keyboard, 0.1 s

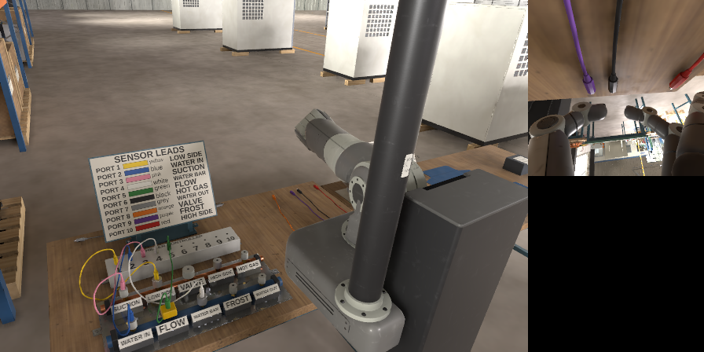R 482 864 1065, 38 78 -49, 87 -13 47, 26, tips 0 -26 158, 30 124 157, 0 23 160, -30 125 157. Base. Camera 898, 1 45 89, 100 -3 0

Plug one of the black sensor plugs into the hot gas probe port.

> a1 f7
